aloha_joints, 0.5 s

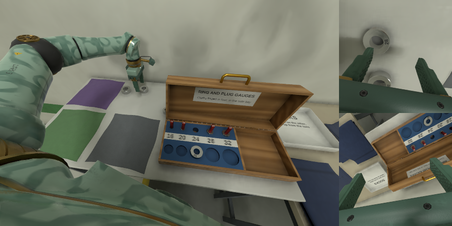R joints 169 42 -101 101 -93 144 -172, 295 -199 500, 12 1 -99, 0 100 1, 110. L joints 102 50 -106 73 -112 95 -83, 563 388 74, -1 0 -100, -97 -25 1, 72. Torso joints 311. Base. Head 23 52. Camera 146 29 480, 57 24 -78, 39 -92 0
[1.784, 0.880, -1.850, 1.273, -1.956, 1.657, -1.446, 0.66, 2.948, 0.728, -1.768, 1.760, -1.631, 2.518, -3.006, 1.00, 0.311, 0.000, 0.000, 0.000, 0.398, 0.901]

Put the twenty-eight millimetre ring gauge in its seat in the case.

[1.719, 0.731, -1.839, 0.975, -1.912, 1.628, -1.581, 0.66, 2.948, 0.729, -1.767, 1.760, -1.630, 2.518, -3.005, 1.00, 0.311, 0.000, 0.000, 0.000, 0.397, 0.903]
